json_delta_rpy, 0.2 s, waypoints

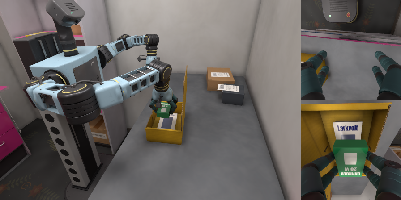R 484 -24 901, -1 30 -95, -100 -1 1, 50, tips 18 -34 131, 19 33 131, -19 32 131, -19 -34 131. L 351 288 916, 1 -20 -98, 0 98 -20, 97, tips 19 57 131, 19 -57 131, -19 -57 131, -19 57 131. Base. Camera 621 -690 1342, -25 83 -50, 97 25 -7

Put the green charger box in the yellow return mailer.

{"right": {"position": {"x": 10.5, "y": 21.5, "z": -8.0}, "rotation": {"roll": 0.4, "pitch": -0.4, "yaw": 0.0}, "grip": 0.32, "thumb": {"thumb_x": 0.0, "thumb_y": 5.7, "thumb_z": -0.7}, "index": {"index_x": 0.0, "index_y": -8.6, "index_z": -1.1}, "middle": {"middle_x": 0.0, "middle_y": -14.7, "middle_z": -3.0}, "ring": {"ring_x": 0.0, "ring_y": 12.9, "ring_z": -2.1}}, "left": {"position": {"x": 0.3, "y": 0.6, "z": -0.4}, "rotation": {"roll": -0.1, "pitch": 0.0, "yaw": 0.0}, "thumb": {"thumb_x": 0.0, "thumb_y": -0.1, "thumb_z": 0.0}, "index": {"index_x": 0.0, "index_y": 0.1, "index_z": 0.0}, "middle": {"middle_x": 0.0, "middle_y": 0.1, "middle_z": 0.0}, "ring": {"ring_x": 0.0, "ring_y": 0.4, "ring_z": -0.1}}}
